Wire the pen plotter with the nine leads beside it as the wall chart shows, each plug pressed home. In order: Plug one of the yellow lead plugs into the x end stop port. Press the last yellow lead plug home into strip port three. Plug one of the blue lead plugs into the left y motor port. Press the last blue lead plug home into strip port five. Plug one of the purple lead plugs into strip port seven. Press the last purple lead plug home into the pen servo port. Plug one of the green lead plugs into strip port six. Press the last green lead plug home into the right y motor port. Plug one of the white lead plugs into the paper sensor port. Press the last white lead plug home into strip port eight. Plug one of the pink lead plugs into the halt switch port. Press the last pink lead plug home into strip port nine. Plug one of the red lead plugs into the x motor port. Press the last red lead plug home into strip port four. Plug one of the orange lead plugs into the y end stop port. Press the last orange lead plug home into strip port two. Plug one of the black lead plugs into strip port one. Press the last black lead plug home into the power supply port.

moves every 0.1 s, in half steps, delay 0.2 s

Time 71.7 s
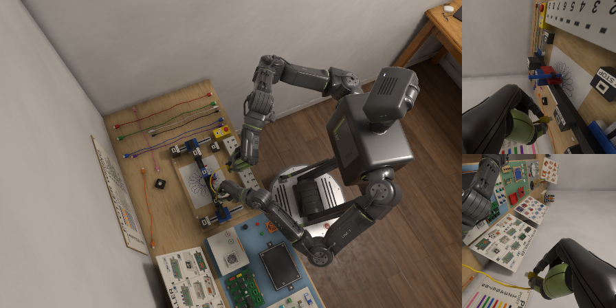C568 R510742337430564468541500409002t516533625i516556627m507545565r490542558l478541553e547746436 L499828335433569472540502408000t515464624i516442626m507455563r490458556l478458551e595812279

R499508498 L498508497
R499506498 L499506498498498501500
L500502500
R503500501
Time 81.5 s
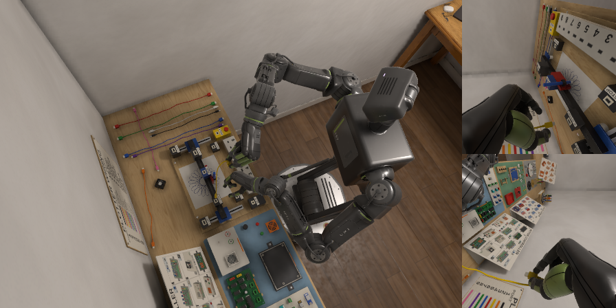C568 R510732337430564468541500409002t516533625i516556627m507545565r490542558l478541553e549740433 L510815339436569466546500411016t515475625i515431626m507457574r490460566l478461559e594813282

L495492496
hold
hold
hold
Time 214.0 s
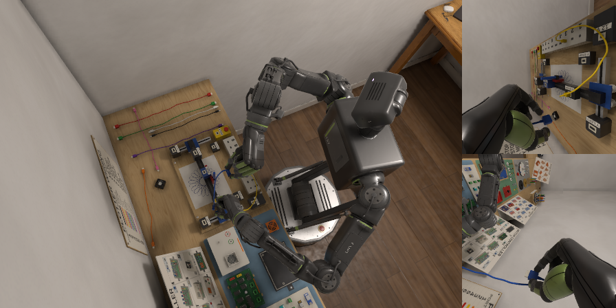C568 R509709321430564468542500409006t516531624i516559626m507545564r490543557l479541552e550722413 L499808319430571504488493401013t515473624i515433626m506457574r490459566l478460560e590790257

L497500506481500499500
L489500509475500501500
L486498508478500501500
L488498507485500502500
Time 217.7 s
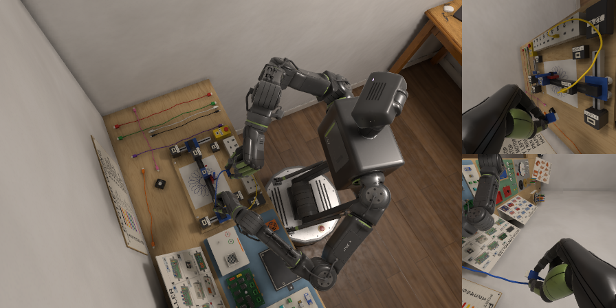C568 R509709321430564468542500409006t516531624i516559626m507545564r490543557l479541552e550722413 L497808320428569495489481402000t515459625i517446626m506457574r490460566l479461560e586788260

Ll501500497
Lt501491497m500500497r500500497l501500497
Lt501489497i502509497m500500497r500500497
Lt501490498i501506498m500500497r500500497l500500498
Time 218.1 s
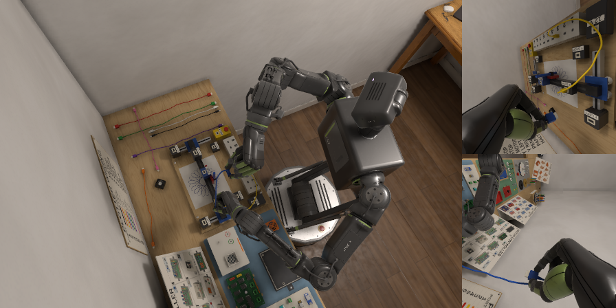C568 R509709321430564468542500409006t516531624i516559626m507545564r490543557l479541552e550722413 L497808320428569495489481402000t515460625i517450625m506456571r490460564l479461557e586788260

Lt500491498m500500497l500499498
Lr500499498
hold
L501498502
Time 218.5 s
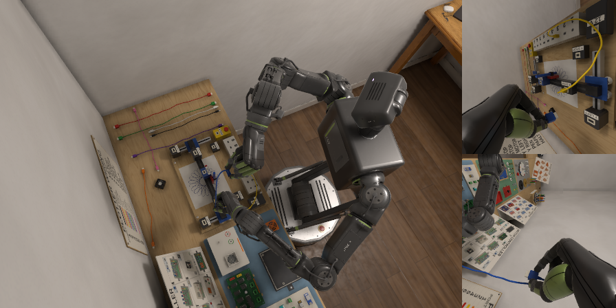C568 R509709321430564468542500409006t516531624i516559626m507545564r490543557l479541552e550722413 L497808320428569495489481402000t515459625i517449625m506456568r490460561l479460555e586788260

R498502501 L496500500499494503500m500500501r499500500
R494510497 L492502498502486503500
R487516494 L489506497506480503500l500500501
R484518493 L485508495509476504500e504508500
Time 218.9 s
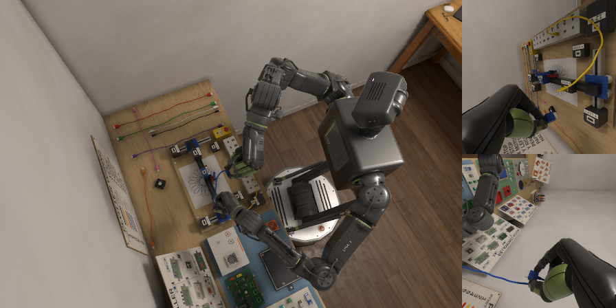C568 R509710321430564468542500409006t516531624i516559626m507545564r490543557l479541552e550722413 L496808320427568493492481402000t515459625i517449625m506456568r490459560l479460554e586789260

R483520491 L483512491514472504500e506510499
R482524489 L481514490517468502500
R481530488 L481524490519464501500
R480536489 L478532490517462502500
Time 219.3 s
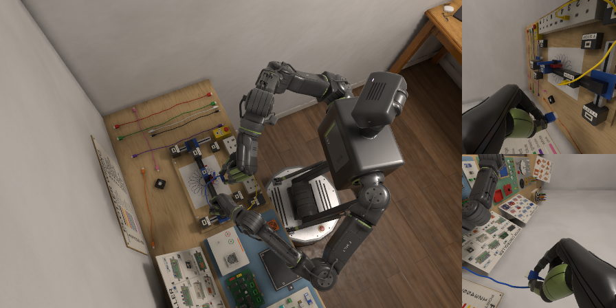C568 R505714318431564468542500409006t516531624i516559626m507545564r490543557l479541552e549724411 L493811317428568485511490401000t515459625i517449626m506456568r490459560l479460555e588790259

R481544490 L479542491507462500500
R483548491 L482548497497466499500
R488550495 L487550501492472498500
R495550499 L492550502492478498500
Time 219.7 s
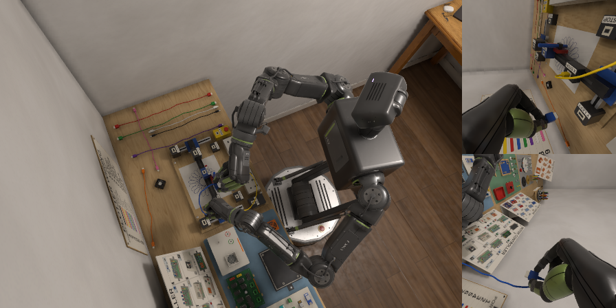C568 R500723315430564468542500409006t516531624i516559626m507545564r490543557l479541552e546729410 L488819314434570472538498407000t515459625i517449626m506456568r490459560l479460555e588796262

R498544501e487522517 L497542502494486497500
R501534502e491516512 L501536502495490499500
R504518502 L502518503
R504506502
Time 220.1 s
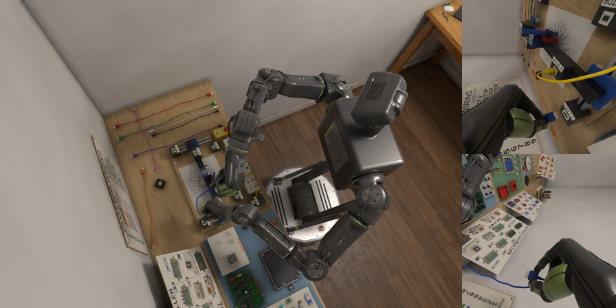C568 R498733314430564468542500409006t516531624i516559626m507545564r490543557l479541552e543735412 L486829313440569459551493414000t515459625i517449626m506456568r490459560l479460555e586802267

hold
hold
R499502503 L498502501
R498506501 L496504500499500498500
R496508500 L495508499
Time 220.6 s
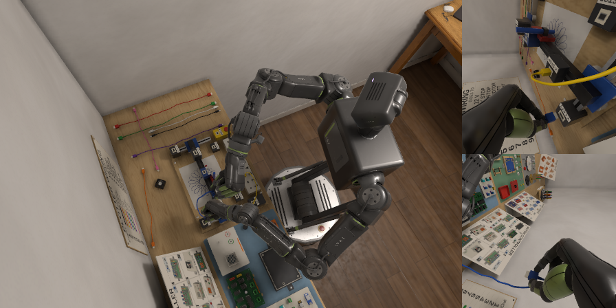C568 R499735314430564468542500409006t516531624i516559626m507545564r490543557l479541552e542736413 L486831313441569458552493415000t515459625i517449626m506456568r490459560l479460555e586804268

R495508499 L495508499499500498500
R496508500 L496508498498500497500
R498506501 L497504499
R501502502
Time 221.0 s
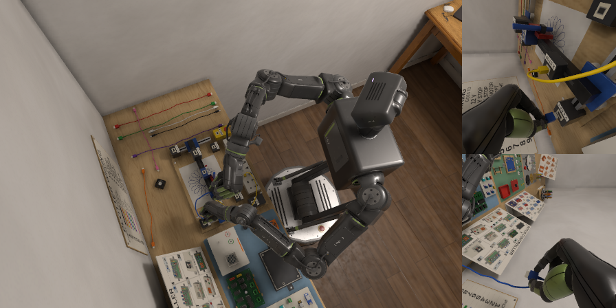C568 R497737313430564468542500409006t516531624i516559626m507545564r490543557l479541552e542738413 L485833313442569458552491415000t515459625i517449626m506456568r490459560l479460555e585804269

hold
L501498502
hold
hold
hold
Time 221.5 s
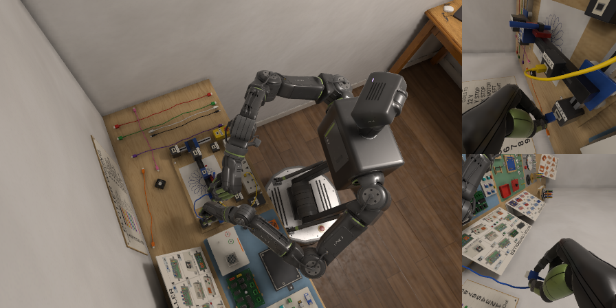C568 R497738313430564468542500409006t516531624i516559626m507545564r490543557l479541552e542738412 L484834312443570457552490415000t515459625i517449626m506456568r490459560l479460555e585804269

L504498502498502504500
L505500504497502506500
L505504504498502504500
L502504503
L503506501501498502500
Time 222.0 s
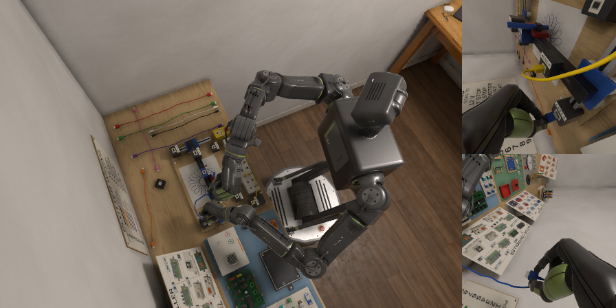C568 R497738313430564468542500409006t516531624i516559626m507545564r490543557l479541552e542738412 L484835312440568457551491415000t515459625i517449626m506456568r490459560l479460555e585804269

hold
L503508501502498499500
Lt501491497i502508497m500500499
Lt501490497i502509497r500499499l500500499
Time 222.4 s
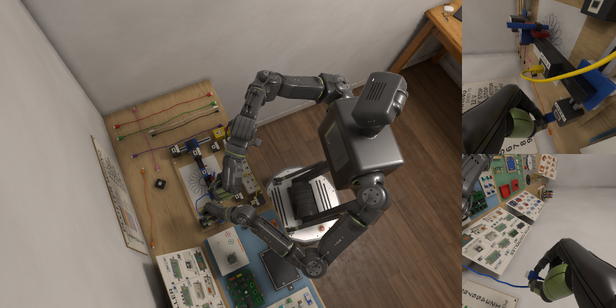C568 R497738313430564467542500409006t516531624i516559626m507545564r490543557l479541552e542738412 L484835312439567457552492415000t515459625i517449626m506456568r490459560l479460555e586805269

Li502510497m500499498
L504508502t500489497m500499498r500499498l500499498
Lm500499498r500499498
L504502502498502497500
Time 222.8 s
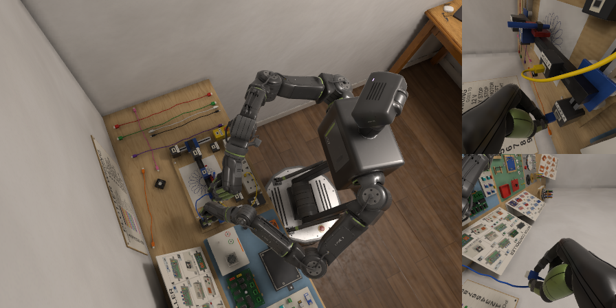C568 R497738313430564468542500409006t516531624i516559626m507545564r490543557l479541552e542738412 L484835312439567457552492415000t515459625i517449626m506456567r490458560l478460554e586805269

L504496502t501490497m500500499
L505496501496502498500l501500499
L506496503m500500499r500500499
L505496504500500500500
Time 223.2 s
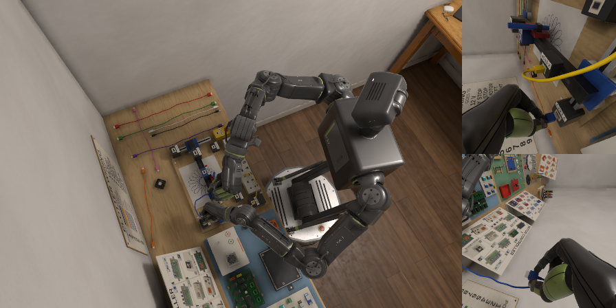C568 R497738313430564468542500409006t516531624i516559626m507545564r490543557l479541552e542738412 L484834312440567457551491414000t515458625i517448626m506455565r490458558l478459553e586804269

hold
hold
Lt500491497i501510496
Lt500493498i500508498m500500501r500500501l500500501
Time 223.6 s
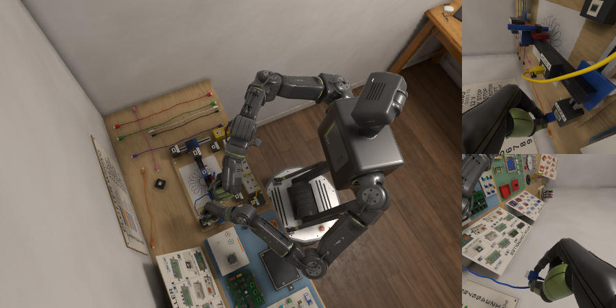C568 R497738313430564468542500409006t516531624i516559626m507545564r490543557l479541552e542738412 L485834313440567457551491414000t515458625i517448626m506455564r490458557l479459552e586804269

L502496499505498501500m500501502r500500502l500501502
R502498503 L501496497509498504500m500501503
L501500497509498504500r500501502
L502504499
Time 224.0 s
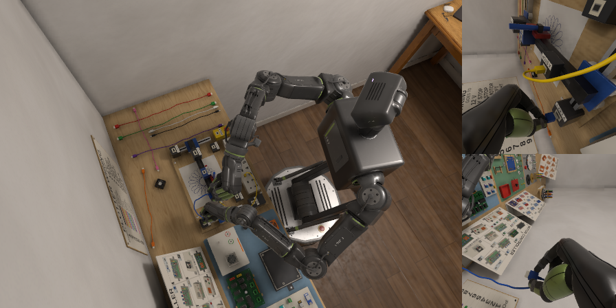C568 R497738313430564468542500409006t516531624i516559626m507545564r490543557l479541552e542738412 L485834312440568458552493415000t515457625i516447626m506456566r490458559l478459553e586805269

L503506501501498502500m500500501l501500501
L503506501501498502500
hold
Li502509497
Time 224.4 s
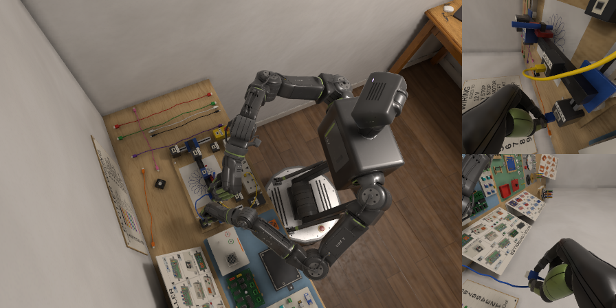C568 R497738313430564468542500409006t516531624i516559626m507545564r490543557l479541552e542738412 L485835312439568460553497415000t515457625i516447626m506456568r490459560l479460554e588806268

Lt501493498i502510497
Lt501492497m500500499r500499499l500500499
Lt501491497i502511496m500500498
Li502511496r500499498l500499498
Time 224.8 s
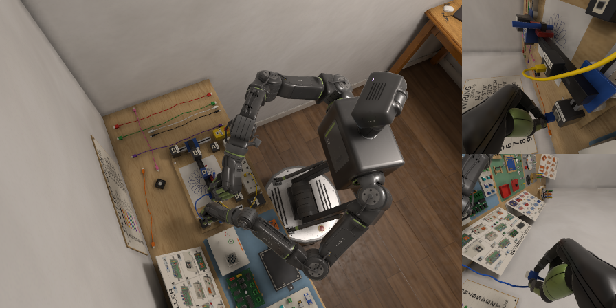C568 R497738313430564468542500409006t516531624i516559626m507545564r490543557l479541552e542738412 L484835312438568460553498415000t515458625i517447626m506456568r490459560l479460555e588806268

Lt501490497m500499498
hold
Lr500500499
Lm500500499
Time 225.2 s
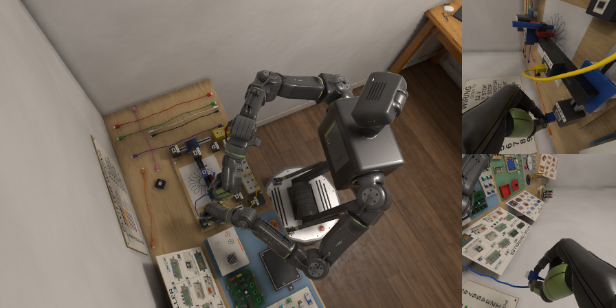C568 R497738313430564468542500409006t516531624i516559626m507545564r490543557l479541552e542738412 L484835312438568460553498415000t515458625i517448626m506456566r490458558l479459553e588806268

L504502502
L502496503498502497500
L502494503
L504494502
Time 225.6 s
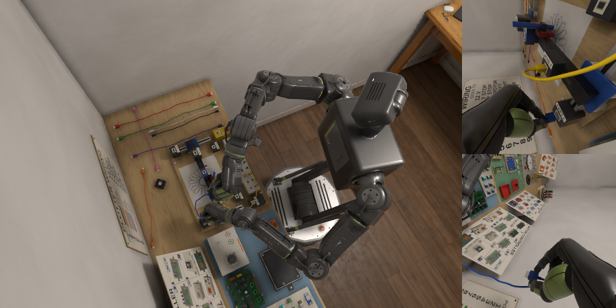C568 R497738313430564468542500409006t516531624i516559626m507545564r490543557l479541552e542738412 L485834312439568460553498415000t515458625i517448626m506455565r490458558l479459553e588806268

Lt500491497i501510496
L504494502t500493498i500508497m500500501r500500501l500500501
Lm500500502
Lm500501503r500500502l500501502
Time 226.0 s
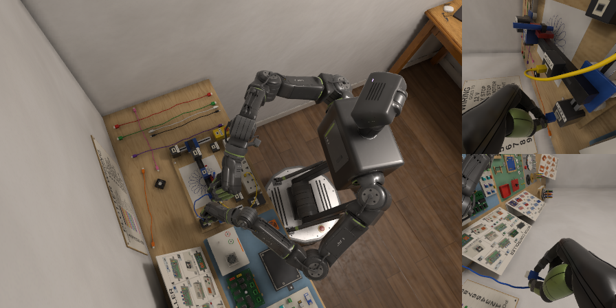C568 R497738313430564468542500409006t516531624i516559626m507545564r490543557l479541552e542738412 L485834312439569460552497415000t515458625i517447626m506455564r490458558l479459553e587805268

hold
Lr500501501
L501500502499510498500
L502504499501524497500
L501504497502524499500
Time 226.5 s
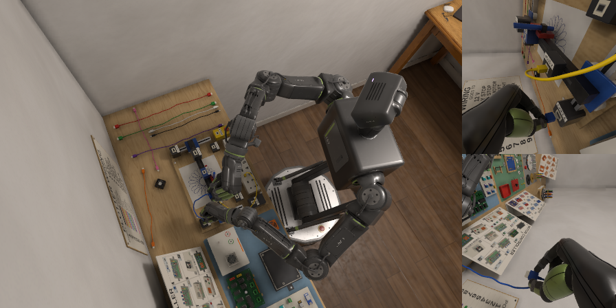C568 R497738313430564468542500409006t516531624i516559626m507545564r490543557l479541552e542738412 L485834312439569460552497415000t515457625i516447626m506456567r490458560l478460554e587805268

L502502499
L503504501503502501500
L504508502503498501500
hold
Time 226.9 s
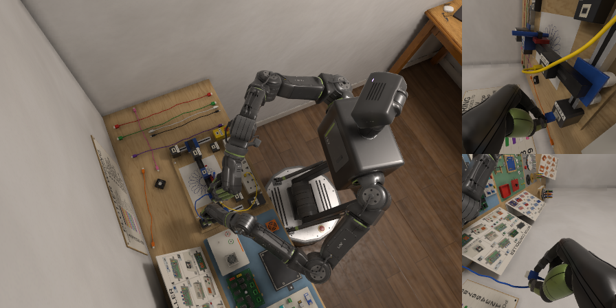C568 R497738313430564468542500409006t516531624i516559626m507545564r490543557l479541552e542738412 L484835312435569469540497408000t515457625i516447626m506456567r490459560l478460555e588802265

hold
Lt501493498i502510497
Lt501492497m500499499r500499499l501500499
Lt501491497i502512496l501499499
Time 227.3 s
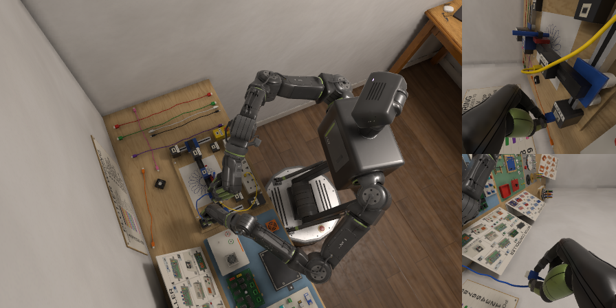C568 R497738313430564468542500409006t516531624i516559626m507545564r490543557l479541552e542738412 L485835312434569470541498409000t514457625i516447626m506456567r490459560l478460555e589803265

Lm500499498r500499498l500499498
hold
Lm500500498
hold
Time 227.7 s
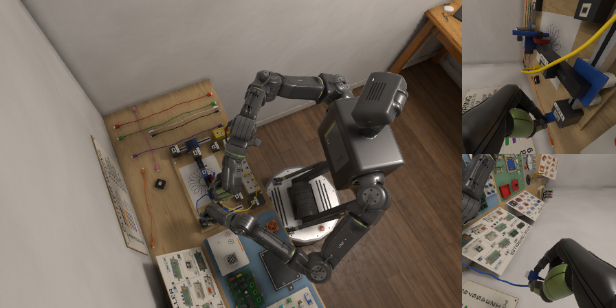C568 R497738313430564468542500409006t516531624i516559626m507545564r490543557l479541552e542738412 L484835312434569470541498409000t515458625i516448626m506455566r490458559l479459553e589803265

L503506501505496497500t501488496i502512495r499499499
L504510500516492495500m500500499r499499498l500499499
L504512500524492493500m500500499
L506516499526494492500
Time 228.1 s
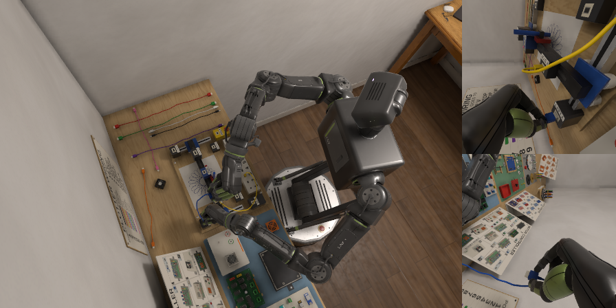C568 R497738313430564468542500409006t516531624i516559626m507545564r490543557l479541552e542738412 L484835312435570471542501409000t515458625i516448626m506455564r490457558l478459552e589803265

L505520497519496493500m500499499
L507522496511496496500
Ll501500499
L508520498
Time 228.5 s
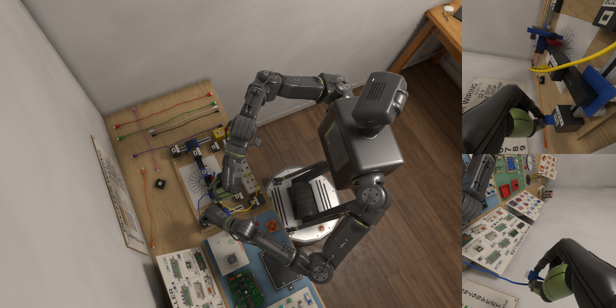C568 R497738313430564468542500409006t516531624i516559626m507545564r490543557l479541552e542738412 L484836312438576480545515412000t514456625i516446626m506455563r489457556l478458551e590804265

hold
hold
hold
hold
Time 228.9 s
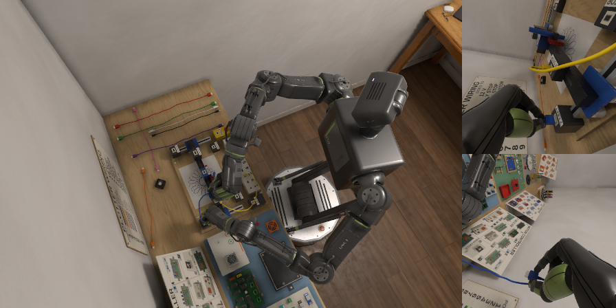C568 R497738313430564467542500409006t516531624i516559626m507545564r490543557l479541552e542738412 L484836312437576481546516413000t513456625i516446626m506454563r490457556l478458551e591805264

hold
hold
L507520500503496498500
L509524499509492499500t503488496i503517494
L512524500509494499500t503487496
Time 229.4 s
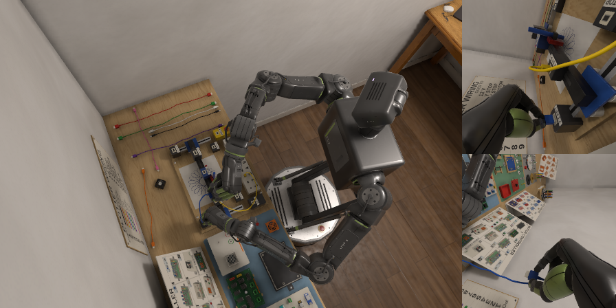C568 R497738313430564467542500409006t516531624i516559626m507545564r490543557l479541552e542738412 L485836312438576481546516413000t513456625i516446626m506454563r490457556l478458551e591805264

L513524502506498499500
L507524500
L502518499i503518493
L505516501
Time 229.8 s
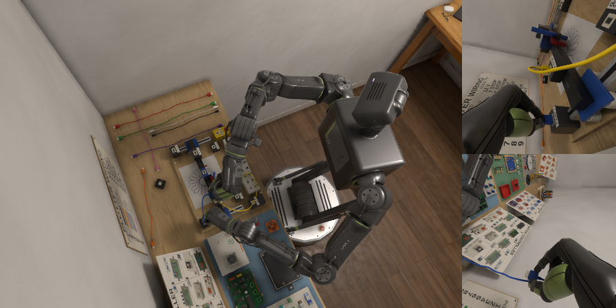C568 R497738313430564467542500409006t516531624i516559626m507545564r490543557l479541552e542738412 L486838312436575484548523416000t512455624i516445626m506454563r490457556l478458551e594807264

hold
hold
L502516499
L503516501
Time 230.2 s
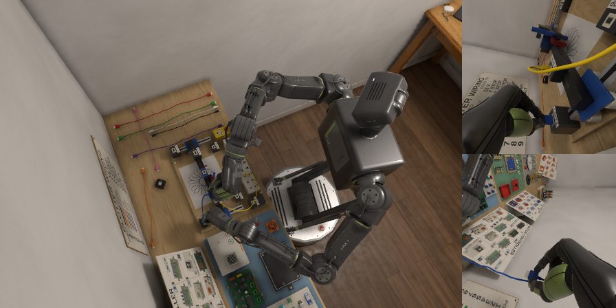C568 R497738313430564467542500409006t516531624i516559626m507545564r490543557l479541552e542738412 L485838312436575484548523416000t512455624i516445626m506454563r490457556l478458551e594807264

hold
L504516500
hold
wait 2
L504510502
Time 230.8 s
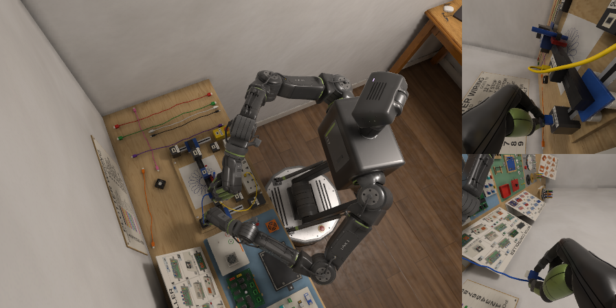C568 R497738313430564468542500409006t516531624i516559626m507545564r490543557l479541552e542738412 L485838312436575484548523416000t512455624i516445626m506454563r490457556l478458551e594807264

L500506504l499500500
L500502504t504495498i502512496m500500502r500501502l500501501
L500498504t503507500i500499499m500502506r501503504l501502505
Lt503515500i499491499m500501507r500502508l502503506
L500494504t504515500i499488499m500500506r500501507l501502507
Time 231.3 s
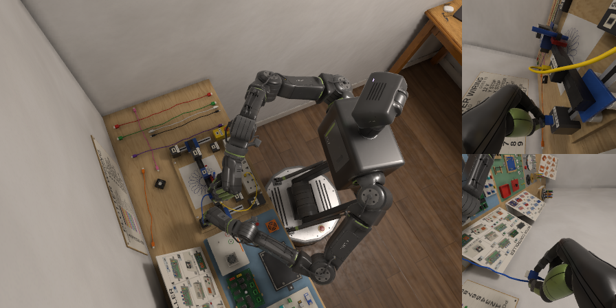C568 R497738313430564468542500409006t516531624i516559626m507545564r490543557l479541552e542738412 L485837312437576484549522416000t512456624i516446626m506455564r490458557l478459551e593807264

L508488507499498498500t504516500i499487499m500499504r500500505
L518480511496498498500t503513500i499494500
L520468514491500496500t501504500i500499500m500500502r500500502l500500501
L522460518484500493500t499499501r500500501
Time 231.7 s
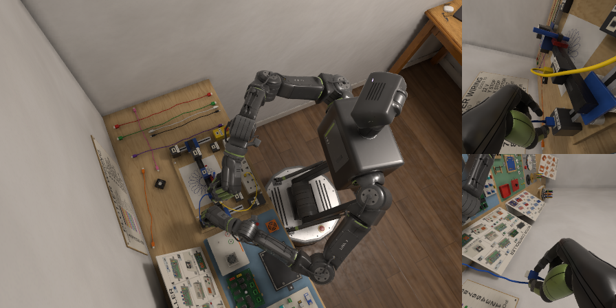C568 R496738313430564468542500409006t516531624i516559626m507545564r490543557l479541552e542738412 L486836313438577483550521416011t516471624i515435625m506455571r490460565l479461559e593807265

L519452517478500490500t499496500m500501501
R501500506 L514444513474500487500m500501501
R507512517 L512426497481500490500t500498500
R514526531 L514412480m500501501
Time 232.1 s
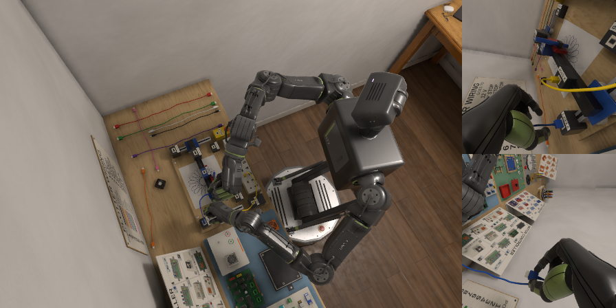C568 R497738313430564468542500409006t516531624i516559626m507545564r490543557l479541552e542738412 L490828315443577473550507414012t515472624i516435625m507456573r490460566l478461559e591804264

R517540546 L515410459497500499500
R521548553 L518420443
R523558560 L519442433498500501500
R527568570t502508498i502490497 L516464428498500504500
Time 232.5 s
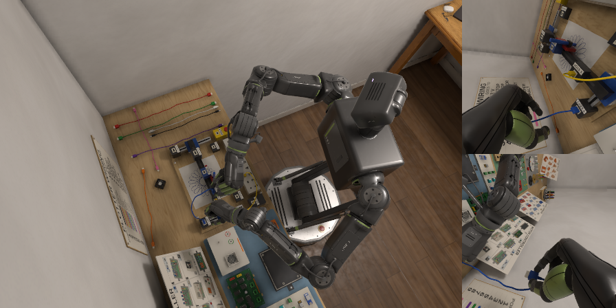C568 R499745320430564467542500409006t516531624i516559626m507545564r490543557l479541552e539742420 L493810308445577468551500414010t515471624i516435625m507457574r490460566l478461559e588794261

R529578578t502510498i502489497e498544593 L515482434498500504500e539480468
R530584584t502512497i502488496m500500499r500500499l500500499 L514490444498500504500
R532586588t501513496i502487495 L512494456
R534588587t501515496i502485495 L510496469
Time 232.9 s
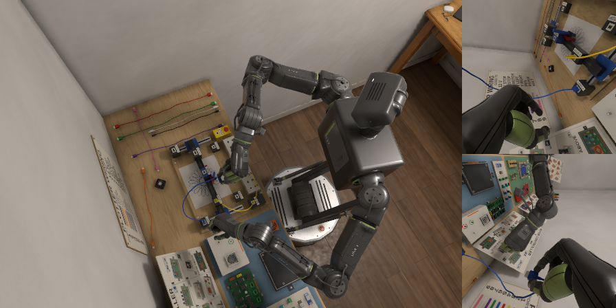C568 R504760334430564467542500409005t517531625i516558626m507545564r490543557l479541552e537751439 L496804294443575467550500414010t515471625i516435625m507457574r490460566l478461559e595788254

R533588585i502485494m500500499 L506498483498500501500
R532588583502498499500
R532590583
R534590582e555542584 L502498503
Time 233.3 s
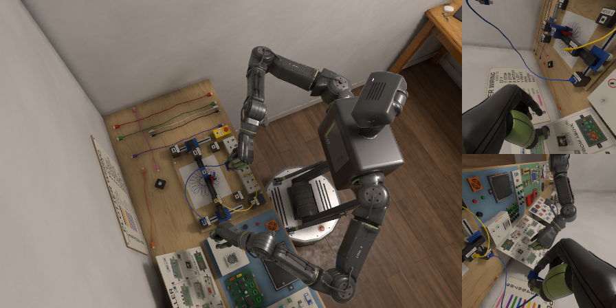C568 R511779353430564467542499409005t517531625i516558626m507545563r490543556l478541551e542763460 L498803287442574466550500413010t515471625i516435625m507457574r490460566l478461559e600787250

R533592581t500513496i502488496r500501499e561534578
R532594576t500515496i502487495
R533598566501498497500t500511497i501491497
R534600554t500508498i501493498
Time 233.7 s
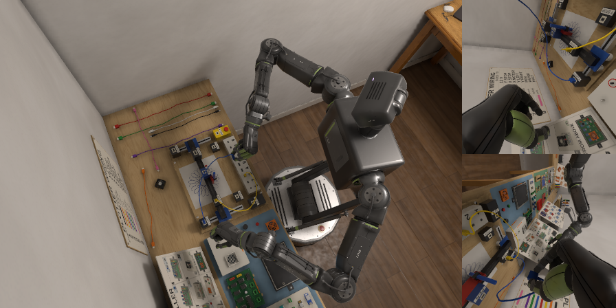C568 R518799370431564467543500410005t517531625i516557625m507545563r490543556l478541551e554772478 L498803288442574466550500413010t515471625i516435625m507457574r490460566l478461559e600787250

R526598533502498499500m500500501r500499501l500500501
R521594516502498499500t500507498
R515584505m500500502
R511572503
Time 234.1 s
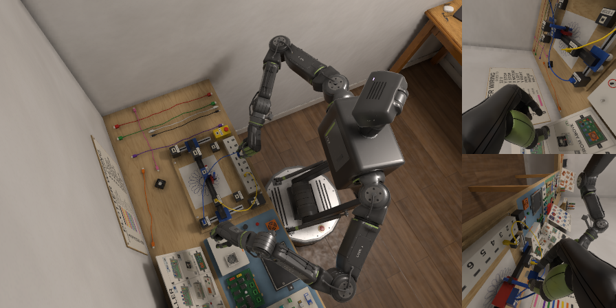C568 R524821380432565466544499410006t516531625i516558626m507545563r490543556l478541551e566779488 L498803288442574466550500413010t515471625i516435625m507457574r490460566l478461559e600787250

R507556500
R504542500
R503522501
hold
